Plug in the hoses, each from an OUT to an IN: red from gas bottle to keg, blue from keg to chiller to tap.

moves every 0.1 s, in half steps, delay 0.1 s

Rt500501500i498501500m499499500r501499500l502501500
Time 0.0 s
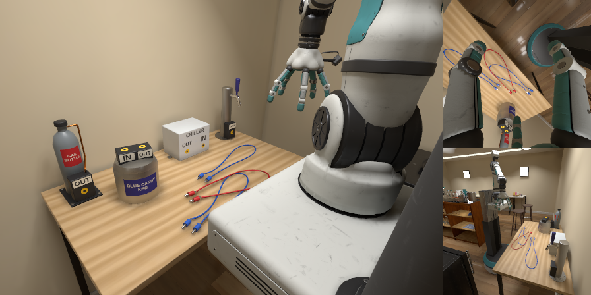C526 R564548438500600500426500433158t500410647i585472647m553573647r447573647l415472647e556444345

Rt500506500i493502501m496494501r504494501l507502501
Rt500528507i478507506m486481506r514481506l522507506
Rt500530506i478507505m486481505r514481505l522507505
Rt500527504i478507504m486481504r514481504l522507504
Rt500515500i480507501m488483501r514481501l520507501
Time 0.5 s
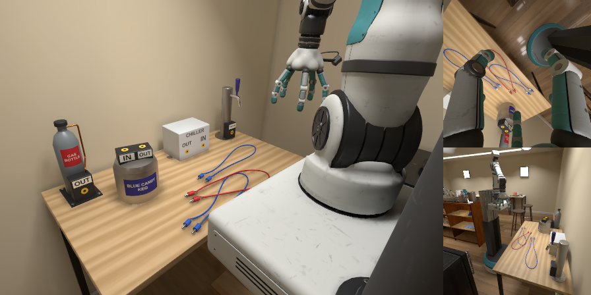C526 R564548438500600500426500433125t500432652i569477651m543559651r457559651l431477651e556444345

Rt500510499i484505500m490486500r514481500l516505500
Rt500509497i488504498m492490498r513481498l512504498
Rt500511496i491503498m494492498r513482496l509503498
Rt500511495i493502497m496494497r513482494l507502497
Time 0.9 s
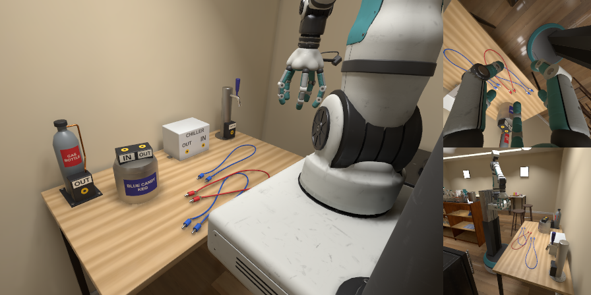C526 R564548438500600500426500433081t500450652i548484652m530541652r473537652l452484652e556444345

Ri493502497m496494497r513483493l507502497
Ri493502497m496495497r512483492l507502497
Rr512484490
Rt500503500i499500499m500499499r511485489l501500499
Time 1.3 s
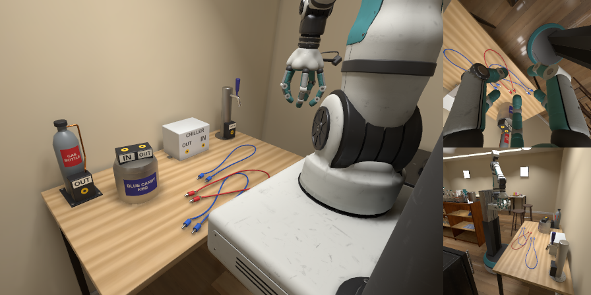C526 R564548438500600500426500433051t500461647i540487648m524534648r488516645l460487648e556444345

Rt500519500i490503501m495492502r510486487l509503502
Rm495492502r510487486
Ri490504501m494493502r509488486l509503502
Ri487504498m493490499r508489484l512504499
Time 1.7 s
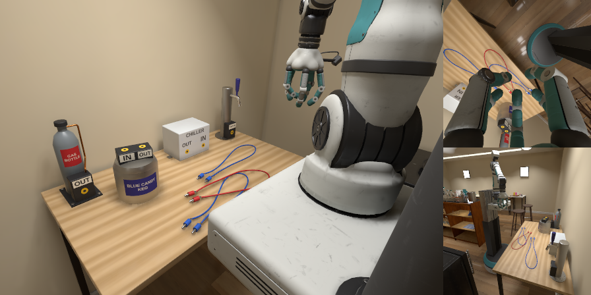C526 R564548438500600500426500433025t500475647i532489648m521528649r501499630l467489649e556444345

Ri490504498m492489498r507490484l513505498
Rm492489497r506491483l513504497
Rr505493484l508503498
Rr503496487
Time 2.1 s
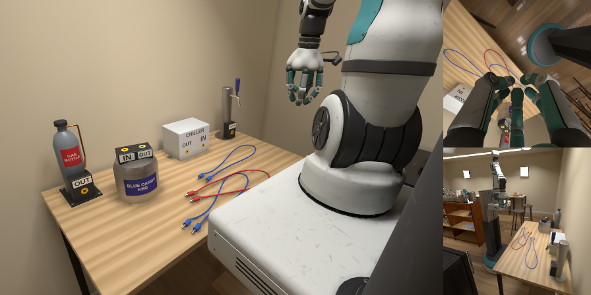C526 R564548438500600500426500433023t500480647i521493647m512517648r510486612l480494648e556444345

Ri499500500r501499490
Rr500500492
Rr499501494
hold
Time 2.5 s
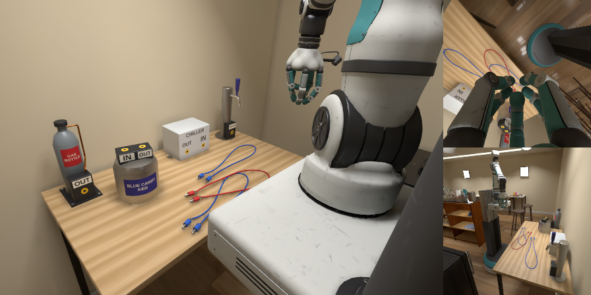C526 R564548438500600500426500433023t500480647i519494647m510513647r513483597l484495647e556444345

Rr500500498
R500494500
R500482500e500484500
R500466498e500466500
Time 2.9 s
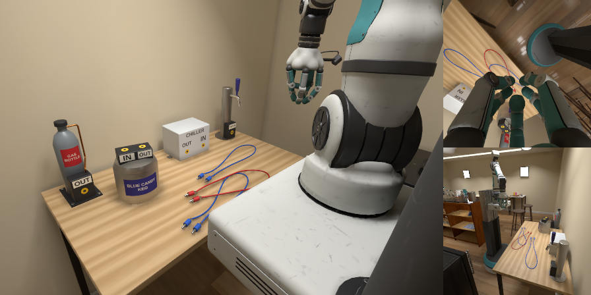C526 R564547438500600500426500433022t500480647i519494647m510513647r512483594l484495647e556444345

R502454498e500456498
R502446498e501456496
R500450500e500458498
R500456500e500458500
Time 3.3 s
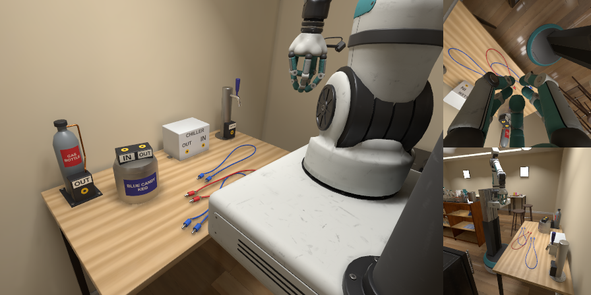C526 R564536437500600500426500433022t500480647i519494647m510513647r512483593l484495647e556436344

R500460500e500458502
R502458500e500458500
R502458498e500460500
R500464498e500460502
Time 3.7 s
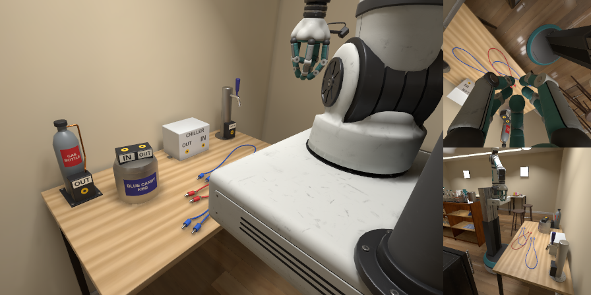C526 R564527438500600500426500433022t500480647i519494647m510513647r512483593l484495647e556427344

R500476500e501462506
R500490500
hold
hold
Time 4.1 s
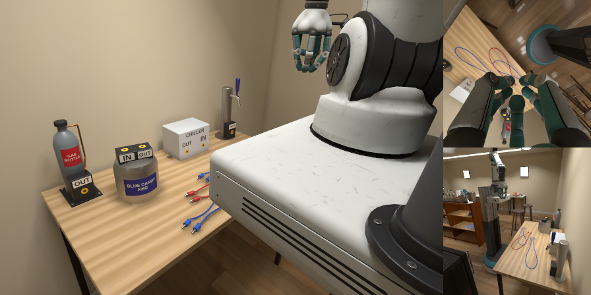C526 R564523438500600500426500433022t500480647i519494647m510513647r512483593l484495647e556419345

hold
hold
B501499500
B504493501
B509484502
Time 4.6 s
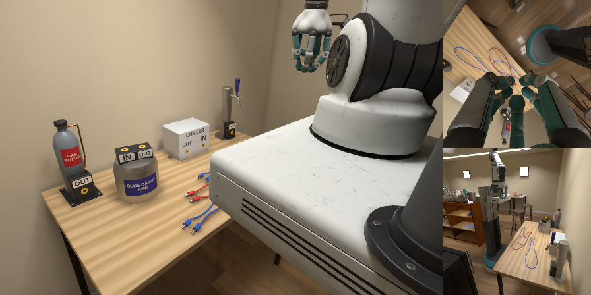C526 R564523438500600500426500433022t500480647i519494647m510513647r512483593l484495647e556420345

B514473503
B519463503
B524455504
B527450505
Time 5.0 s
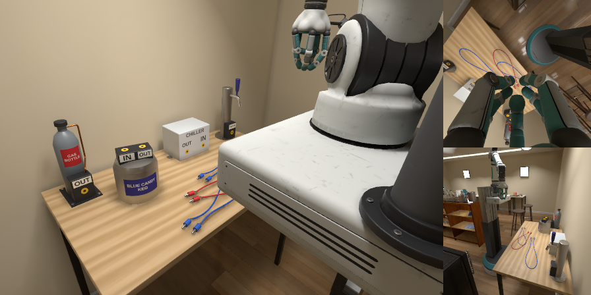C526 R567523448500600500427500432022t500480647i519494647m510513647r512483593l484495647e560420356

B530446506
B531443506
B531442506
B531443506
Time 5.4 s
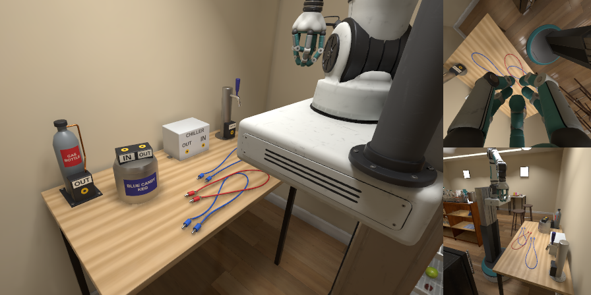C526 R573523474500600500428500431022t500480647i519494647m510513647r512483593l484495647e568420381

B529446506
B526451505
B522458505
B519466504
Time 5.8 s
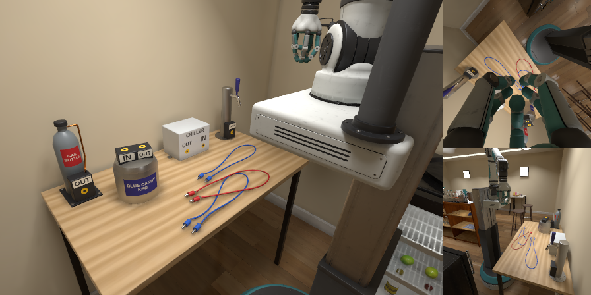C526 R579524497500600500429500430022t500480647i519494647m510513647r512483593l484495647e576420406

B514475503
B508485501
hold
hold
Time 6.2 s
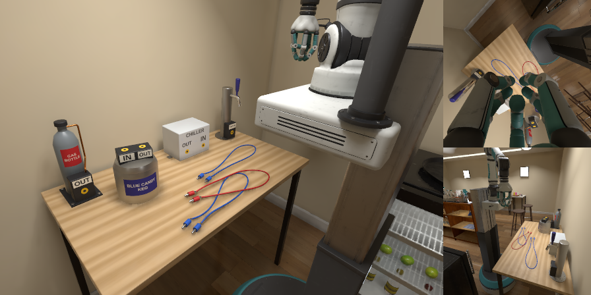C526 R582524513500600500430500429022t500480647i519494647m510513647r512483593l484495647e579420418

hold
hold
hold
hold
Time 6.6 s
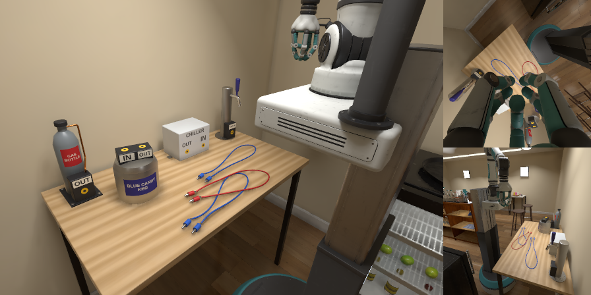C526 R582523511500600500430500429022t500480647i519494647m510513647r512483593l484495647e579420418

hold
hold
hold
E512504
E539512
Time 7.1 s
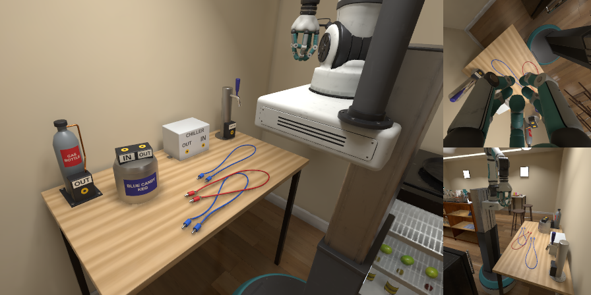C526 R582523512500600500430500429022t500480647i519494647m510513647r512483593l484495647e579420419

E571521
E592527
E593527
E572521
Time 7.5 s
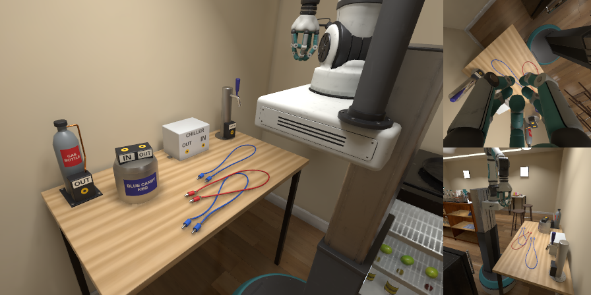C526 R582523512500600500430500429022t500480647i519494647m510513647r512483593l484495647e579420419

hold
hold
hold
hold
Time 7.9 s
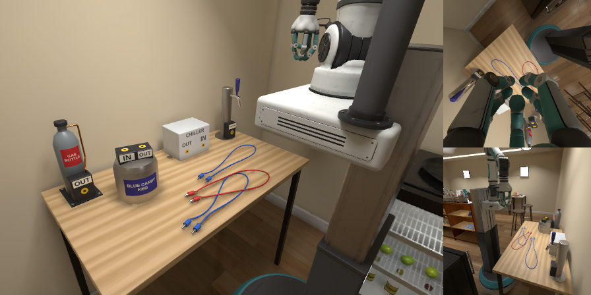C526 R582523512500600500430500429022t500480647i519494647m510513647r512483593l484495647e579420418

hold
hold
hold
R483522483494516498500
R464546468488532496500
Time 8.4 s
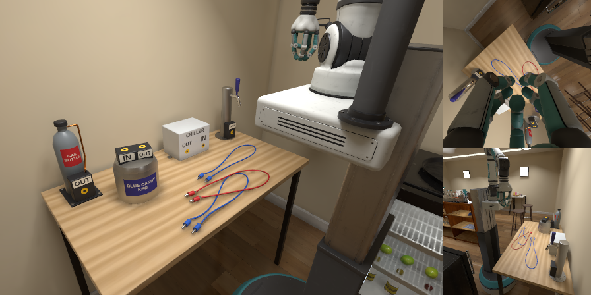C526 R582523512500600500430500429022t500480647i519494647m510513647r512483593l484495647e579420418

R447562457482544493500
R441570452479550494500
R439576448479552494500
R439576448479552494500
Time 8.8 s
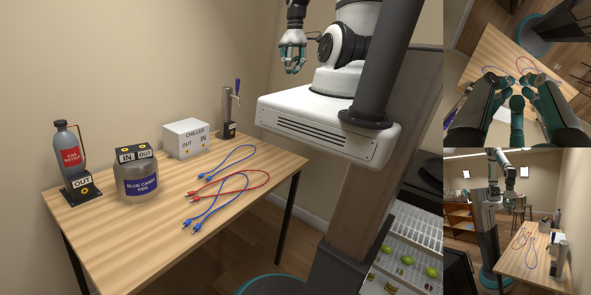C526 R570538501502599485409496458022t500480647i519494647m510513647r512483593l484495647e578421424

R439574448479554494500
R441574449478554495500
R441574449478554495500
R442574448481554495500
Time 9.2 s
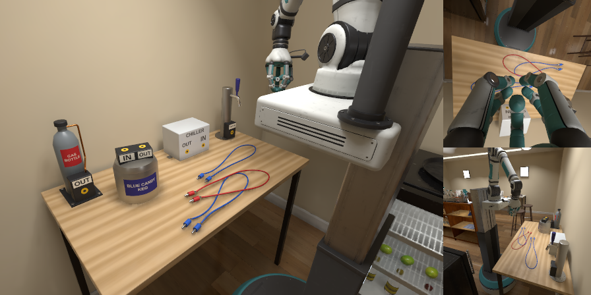C526 R556554490498595469400497497022t500480647i519494647m510513647r512483593l484495647e574424435

R440576447481554495500
R440574447478552495500
R442574448478552495500
R442574448479554494500
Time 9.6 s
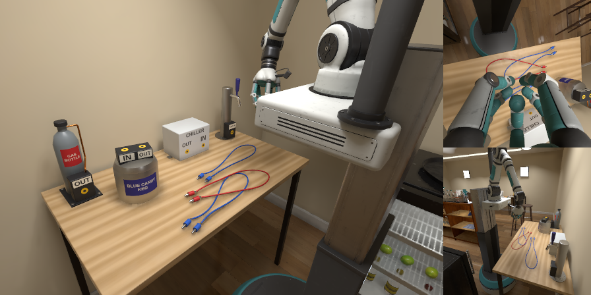C526 R543571478489590457407505536022t500480647i519494647m510513647r512483593l484495647e567430448

R442576448481554495500
R442574448481554495500
R443574446481554495500
R442574445480554496500
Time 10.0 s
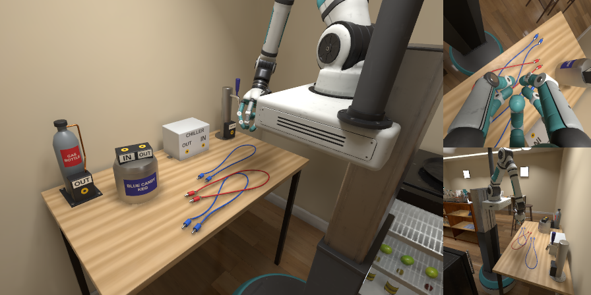C526 R531585468477584451425517564022t500480647i519494647m510513647r512483593l484495647e560439460

R440574447480554496500
R442574448481554495500
R443574446481554495500
R442574445480554496500
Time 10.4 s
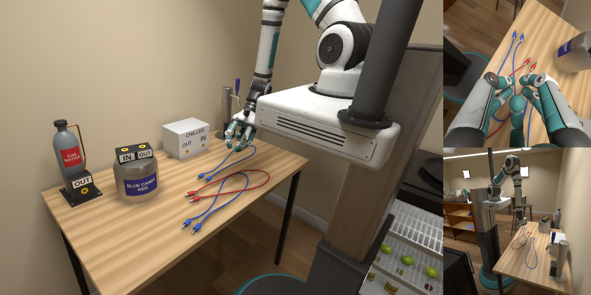C526 R516604455460578452461533586022t500480647i519494647m510513647r512483593l484495647e550452471

R440574447480554496500
R442574451481554495500
R455572461481554495500
R471568472481552495500
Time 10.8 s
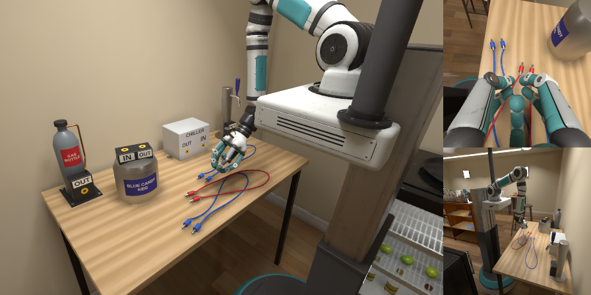C526 R503620444445573459499549587022t500480647i519494647m510513647r512483593l484495647e535470476

R487552487485542496500
R497536497490532497500
R502518501494518501500
R502504501
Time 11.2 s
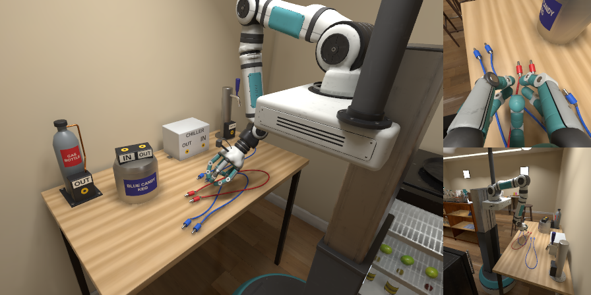C526 R500631441438571468524557578022t500480647i519494647m510513647r512483593l484495647e528485477

hold
hold
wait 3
R503496500
hold
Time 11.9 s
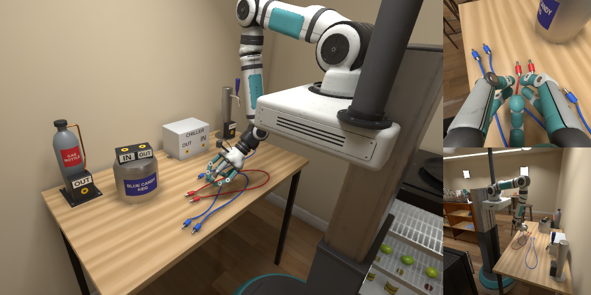C526 R500631441437571468525557578022t500480647i519494647m510513647r512483593l484495647e528487478

hold
hold
R487510494500494500500
R469522488500490500500
R456530485500486500500
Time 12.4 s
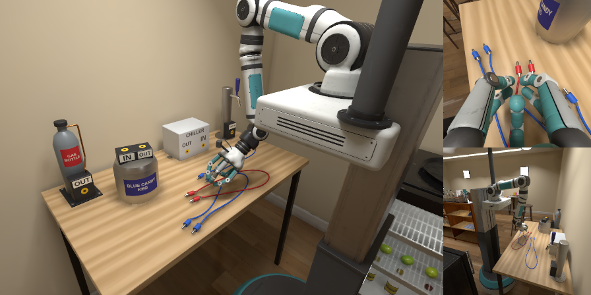C526 R499631441437571467523557579022t500480647i519494647m510513647r512483593l484495647e527487477

R453534485500484500500
R464534487500488500500
R481528492500492500500
R494514498
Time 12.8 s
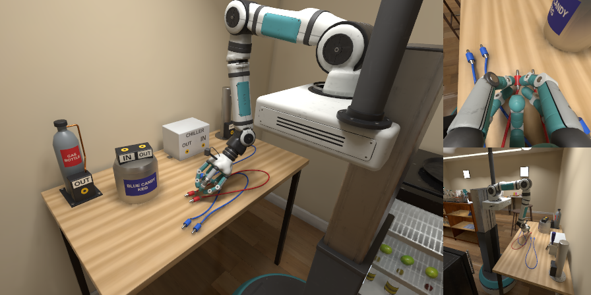C526 R490638438441571461516557580022t500480647i519494647m510513647r512483593l484495647e518493471

hold
R502498501
hold
hold
hold
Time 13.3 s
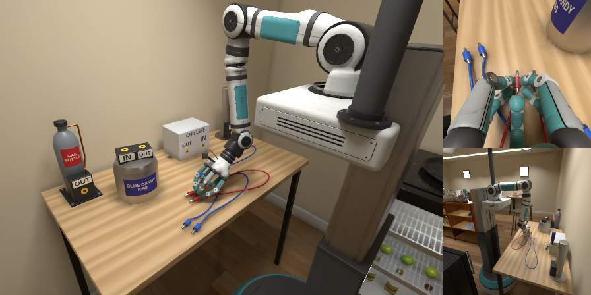C526 R488641437442571460514557581022t500480647i519494647m510513647r512483593l484495647e517495471

R501506498
R501514498
R500522500
R500524500502500501500
R500520500
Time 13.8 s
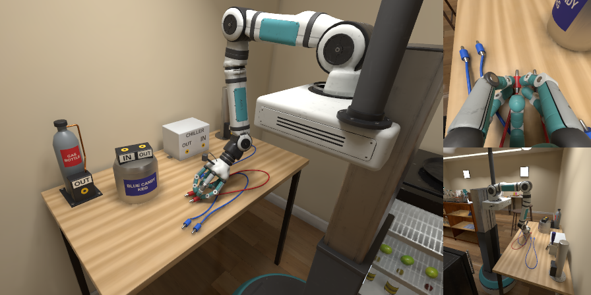C526 R488644437442571460514557581022t500480647i519494647m510513647r512483593l484495647e517498471

R501512498
R501506498
hold
Rl498502501
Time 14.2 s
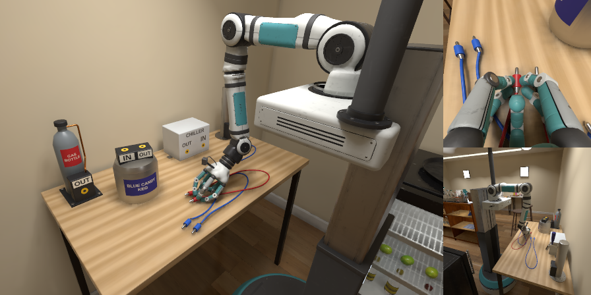C526 R488647437441571460514557581022t500480647i519494647m510512646r512483593l486494646e516502471

R502500501m498503501l496503501
Rm492494499l508506499
Rm488487490l517508489
Rm490488491l516507490
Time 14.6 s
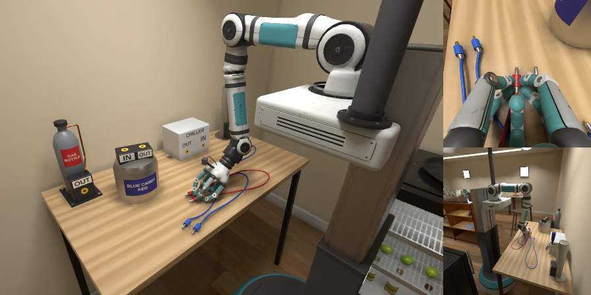C526 R488647437441571460514557581019t500480647i519494647m508510646r512483593l488496646e516502471

Rm492492492l511506492
Rm491494493l509507493
hold
hold
hold
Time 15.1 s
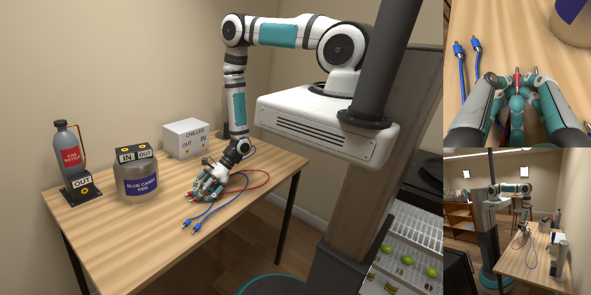C526 R488647437441571460514557581019t500480647i519494647m507509645r512483593l491496645e516502471

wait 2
R501464498498504490500
R500430497495508478500
R497408487495508471500
R494408469496506466500
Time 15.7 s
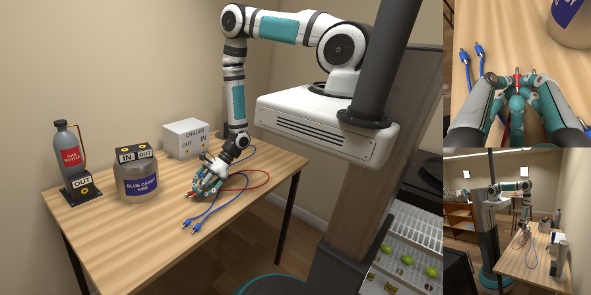C526 R488642437444573461518557580019t500480647i519494647m507509645r512483593l491497645e515492468

R486438435499498466500
R478474403504488467500
R477496386507482469500
R476500383511482473500
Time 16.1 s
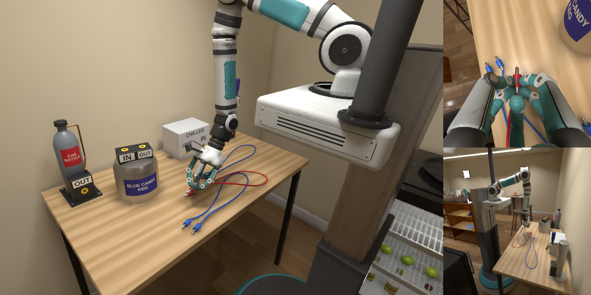C526 R485628424466585460533550580019t500480647i519494647m507509645r512483593l491497645e508472448

R478498384515486479500
R479498386517488483500
R479498386517488488500
R477500389519492492500
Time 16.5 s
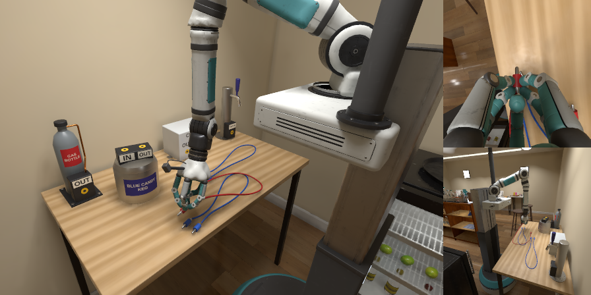C526 R480628399486594467531535588019t500480647i519494647m507509645r512483593l491497644e500468418

R466500405523502498500
R451502430522514502500
R439502474518524507500
R432502514514532509500
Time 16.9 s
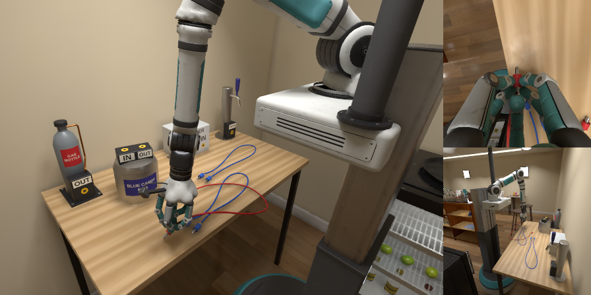C526 R472629379489598483533520592019t500480647i519494647m507509645r512483593l491497644e501468394

R428502535511536512500
R426502538511536512500
R427502536511534512500
R428502535510534513500
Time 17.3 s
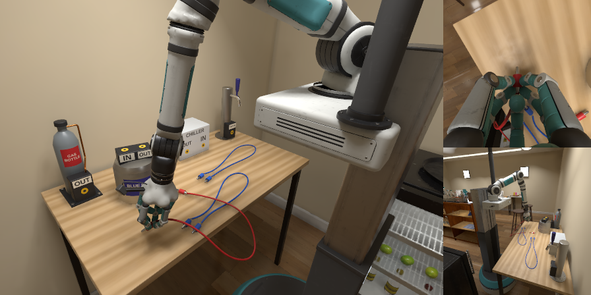C526 R456630385480598496554514583019t500480647i519494647m507509645r512483593l491497645e500471393

R428502535510534513500
R430502536509536515500
R431502534507536516500
R431502534506534518500
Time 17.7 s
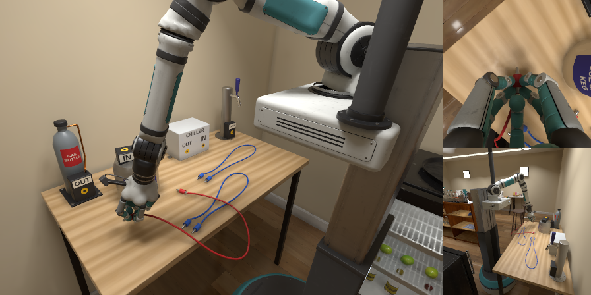C526 R440631393472595510572515567019t500480647i519494647m507509645r512483593l491497645e497477394

R432502533506532518500
R434500531506532518500
R435500532506532521500
R435502532505532522500
